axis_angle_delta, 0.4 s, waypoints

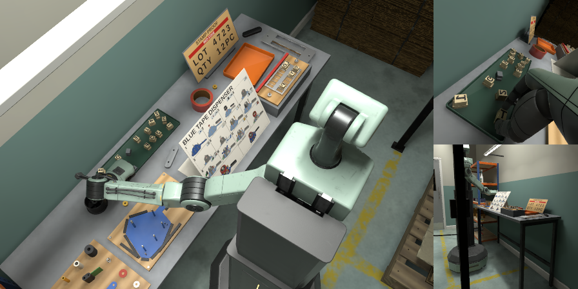R -107 678 885, 0 20 -98, 100 5 1, 11, tips 19 35 148, 21 78 150, 8 53 90, -13 48 80. Base. Camera -426 -34 2296, 40 29 -87, 55 -84 -2

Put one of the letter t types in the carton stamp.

position: 0.0 0.0 -0.2; gripper: 0.4; thumb: 0.1 0.5 -0.1; index: 0.1 -0.8 -0.2; middle: 0.0 0.0 0.0; ring: 0.0 0.0 0.0
base: 0.0 0.0 0.0
